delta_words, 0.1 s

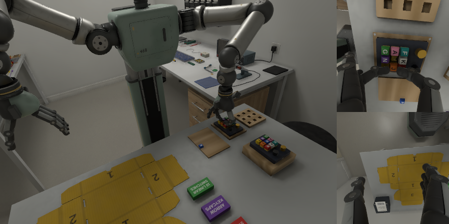R -430 341 428, 0 100 0, 89 0 46, 126, tips 0 -75 145, 23 74 147, 0 74 147, -23 74 147. L 201 567 703, 0 100 -1, 47 -1 -88, 13, tips 0 17 129, 23 -89 140, 0 -14 130, -23 -79 144. Base. Camera 603, -6 56 82, 99 10 0

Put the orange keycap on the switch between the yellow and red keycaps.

R right 0 tipaway 0 L left 3 up 8 near 3 tipaway 0 open 2t500500500i500496498m500499500r500493497
